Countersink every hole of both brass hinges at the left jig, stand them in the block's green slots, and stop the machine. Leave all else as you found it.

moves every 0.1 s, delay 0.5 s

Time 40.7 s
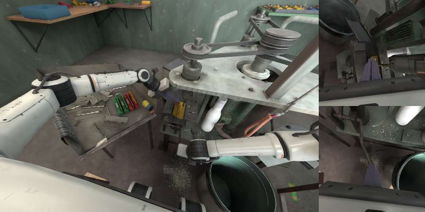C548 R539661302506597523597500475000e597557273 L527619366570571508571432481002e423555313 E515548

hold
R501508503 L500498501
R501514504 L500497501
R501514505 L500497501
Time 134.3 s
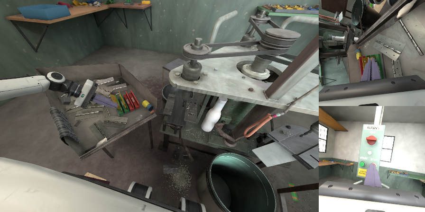C548 R599445291509483598600500491000e632516201 L442614352571570510437569465002e374538279 E515548

L504500502487500524500e549485540
L503500502491500516500
L501500501496500509500
L501500501499500504500
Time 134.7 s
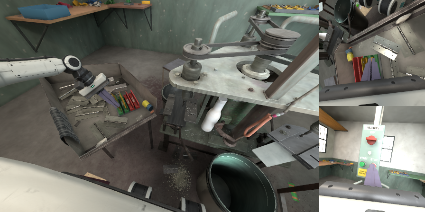C548 R599445291509483598600500491000e632516201 L444614353542591494418535454002e381534290 E515548

hold
hold
hold
hold
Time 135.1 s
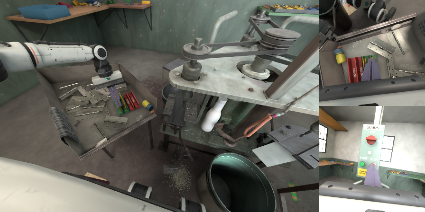C548 R599445291509483598600500491000e632516201 L445614353513597477413500451002e400528306 E515548

hold
hold
hold
hold
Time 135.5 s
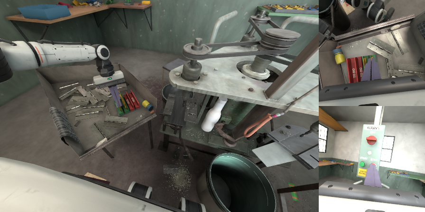C548 R599445291509483598600500491000e632516201 L445614353511597476413498451002e402528307 E515548

hold
hold
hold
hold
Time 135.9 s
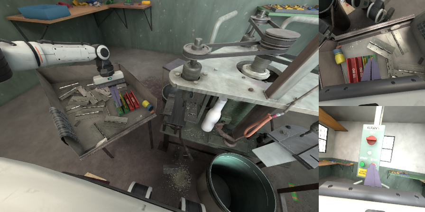C548 R599445291509483598600500491000e632516201 L445614353511597476413498451002e402528307 E515548

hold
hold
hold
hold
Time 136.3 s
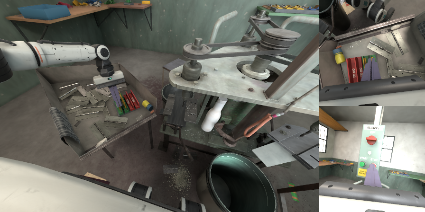C548 R599445291509483598600500491000e632516201 L445614353511597476413498451002e402528307 E515548

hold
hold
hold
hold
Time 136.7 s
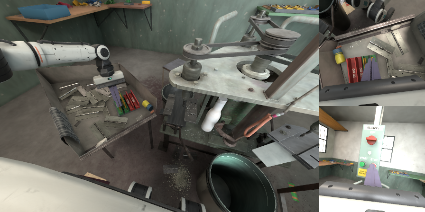C548 R599445291509483598600500491000e632516201 L445614353511597476413498451002e402528307 E515548

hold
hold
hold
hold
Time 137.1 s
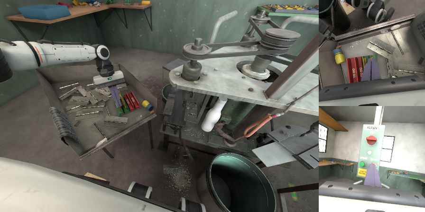C548 R599445291509483598600500491000e632516201 L445614353511597476413498451002e402528307 E515548

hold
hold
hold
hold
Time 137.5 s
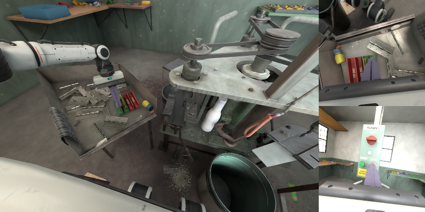C548 R599445291509483598600500491000e632516201 L445614353511597476413498451002e402528307 E515548

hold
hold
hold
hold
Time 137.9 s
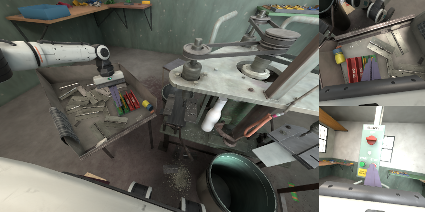C548 R599445291509483598600500491000e632516201 L445614353511597476413498451002e402528307 E515548

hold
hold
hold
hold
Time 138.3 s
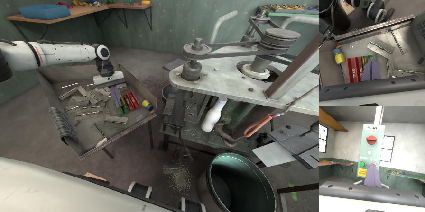C548 R599445291509483598600500491000e632516201 L445614353511597476413498451002e402528307 E515548

L500500500500500500518
hold
hold
hold
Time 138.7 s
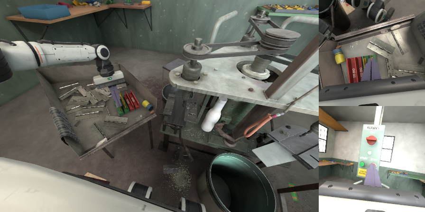C548 R599445291509483598600500491000e632516201 L445614353511597476413498451002e402528307 E515548

hold
hold
hold
hold
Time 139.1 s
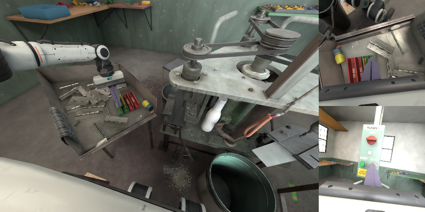C548 R599445291509483598600500491000e632516201 L445614353511597476413498451002e402528307 E515548

hold
hold
R501500505 L500496500
R504500514 L500488500
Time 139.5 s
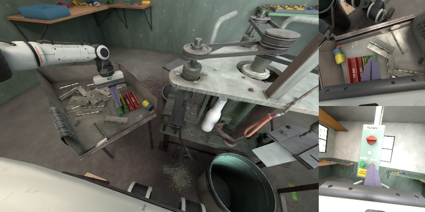C548 R599445291509483598600500491000e632516201 L445614353511597477413498451011e402528307 E515548

R506501520 L500478500
R506501518 L499468498
R504500514 L498461494
R503500511 L497457488e490481490
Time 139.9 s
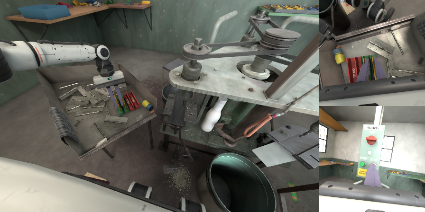C548 R599445291509482598600500491000e632516201 L445614353511597476413498451020e402528307 E515548

R501500505 L496460486e490483490
R498500495 L497470489e493489493
R495500485 L498483493e497494497
R492500477
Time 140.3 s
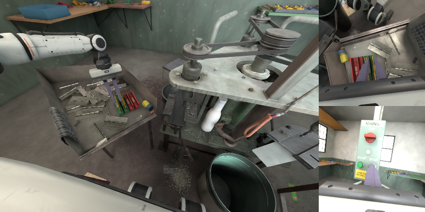C548 R601445299509483598600500491000e632515203 L445603353511597477413498451020e400525306 E515548

R493499477
R496500488 L500500500
hold
hold
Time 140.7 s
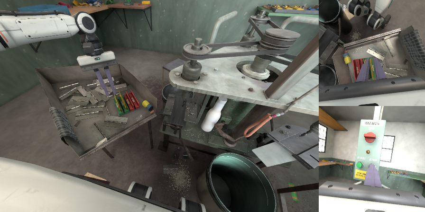C548 R601445298509483598600500491000e632515204 L444588348511597477413498451020e396518301 E515548

hold
R499504495500500500540
R497508490500500500540
R495512484500500500540
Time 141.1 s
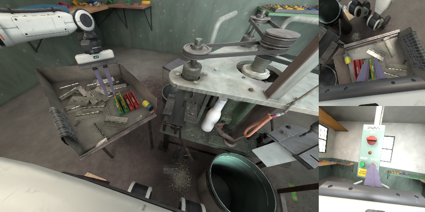C548 R598445291509482598600500491000e632516202 L443587347511597477413498451020e395517300 E515548

R494515481500500500540
R495513483500500500540
R496510488499500500530
R498505494
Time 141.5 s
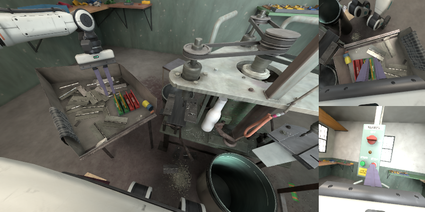C548 R598446290509482598600500491000e633516201 L443587347511597476413498451020e395517300 E515548

R499501498500500500500
hold
hold
hold
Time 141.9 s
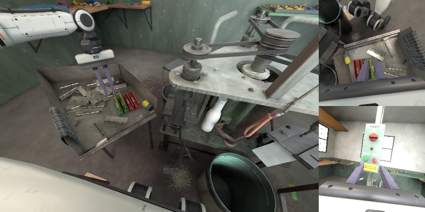C548 R596452283509482598600500490069e633521197 L443587347511597476413498451020e395517301 E515548

hold
hold
hold
hold
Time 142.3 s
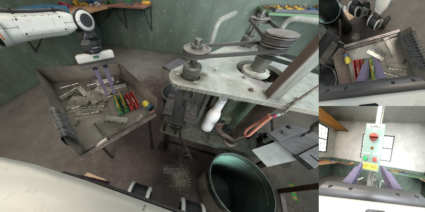C548 R596452281510482598600500490070e633522196 L443587347511597476413498451020e395517300 E515548

hold
hold
hold
hold
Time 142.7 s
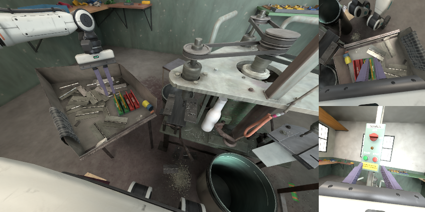C548 R595452281509483598600500490070e633522196 L443587347511597476413498451020e395517300 E515548

hold
hold
hold
hold
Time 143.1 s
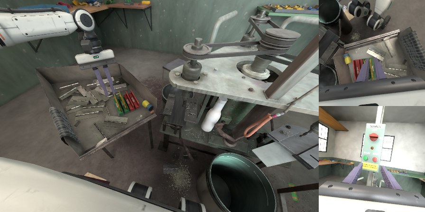C548 R595452281509483598600500490070e633522196 L443587347511597476413498451020e395517300 E515548

hold
hold
hold
hold
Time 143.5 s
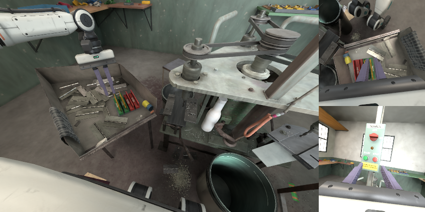C548 R595452281509483598600500490070e633522196 L443587347511597476413498451020e395517300 E515548

hold
hold
hold
hold
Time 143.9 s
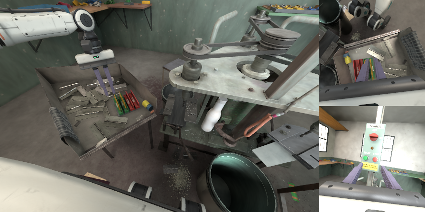C548 R595452281509483598600500490070e633522196 L443587347511597476413498451020e395517300 E515548

hold
hold
hold
hold
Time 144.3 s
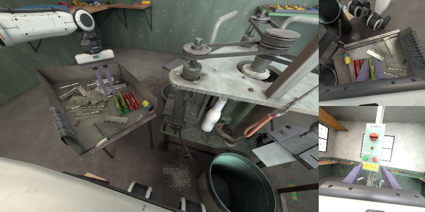C548 R595452281509483598600500490070e633522196 L443587347511597476413498451020e395517300 E515548

hold
hold
hold
hold
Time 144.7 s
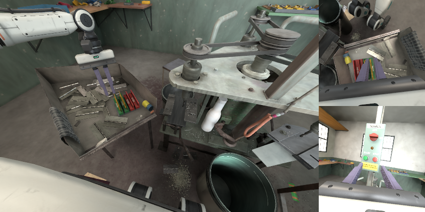C548 R595452281509483598600500490070e633522196 L443587347511597476413498451020e395517300 E515548

hold
hold
hold
hold
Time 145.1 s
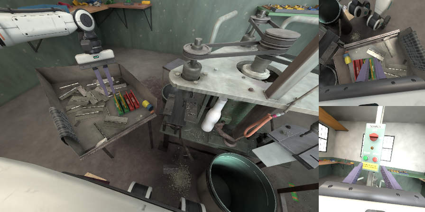C548 R595452281509483598600500490070e633522196 L443587347511597476413498451020e395517300 E515548

hold
hold
hold
hold
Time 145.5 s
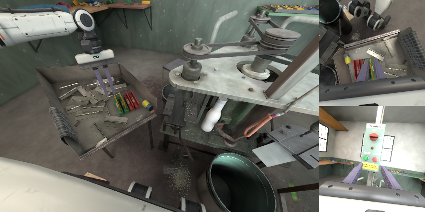C548 R595452281509483598600500490070e633522196 L443587347511597476413498451020e395517300 E515548

done
